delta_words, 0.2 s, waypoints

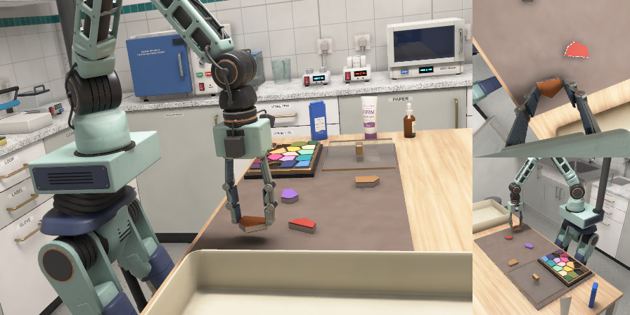R -13 375 914, 1 100 -1, 92 -1 -40, 58. Base. Camera 447, -3 27 96, 99 12 0

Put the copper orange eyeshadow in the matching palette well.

R right 4 up 15 away 31 cw 6 close 2
